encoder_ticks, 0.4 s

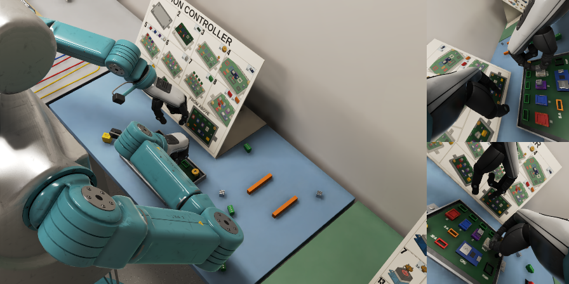R joints 49 16 -85 110 6 -94 86, 392 1 851, 3 0 -100, 100 1 3, 0, tips 15 36 124, 16 58 125, 6 45 62. L joints 56 42 -75 107 47 -49 20, 462 98 880, 2 -2 -100, -68 73 -3, 18, tips 15 -24 124, 15 -70 125, 6 -43 74. Torso joints 351. Base. Camera -57 -648 1917, 42 47 -78, 76 -65 1
2601,2226,1078,3294,2116,979,3023,0,15,36,124,16,58,125,6,45,62,2688,2527,1195,3267,2581,1486,2280,18,15,-24,124,15,-70,125,6,-43,74,351,0,0,2048

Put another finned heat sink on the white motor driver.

2584,2220,1089,3281,2108,974,3051,0,16,48,120,18,47,121,6,45,62,2688,2527,1195,3267,2581,1486,2280,17,15,-24,124,16,-70,125,6,-44,73,351,0,0,2048
